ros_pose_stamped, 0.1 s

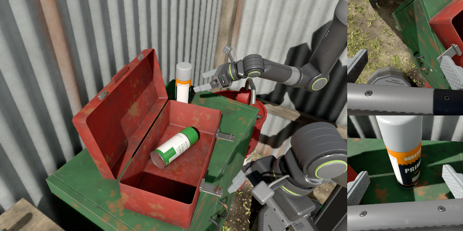R 546 -356 142, 72 -47 -52, -56 -83 -2, 110. L 634 239 198, 25 -13 -96, 25 -95 19, 110. Camera 857 474 670, -18 -76 -63, -98 22 2
right_pose: {position: {x: 0.5461, y: -0.3563, z: 0.1416}, orientation: {x: 0.832, y: -0.258, z: 0.472, w: 0.136}}
right_gripper: {position: 0.1100}
left_pose: {position: {x: 0.6339, y: 0.2385, z: 0.1984}, orientation: {x: 0.981, y: 0.136, z: 0.116, w: 0.081}}
left_gripper: {position: 0.1100}

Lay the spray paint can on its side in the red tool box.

right_pose: {position: {x: 0.5448, y: -0.3593, z: 0.1398}, orientation: {x: 0.832, y: -0.245, z: 0.476, w: 0.141}}
left_pose: {position: {x: 0.6342, y: 0.2384, z: 0.1982}, orientation: {x: 0.981, y: 0.136, z: 0.116, w: 0.081}}
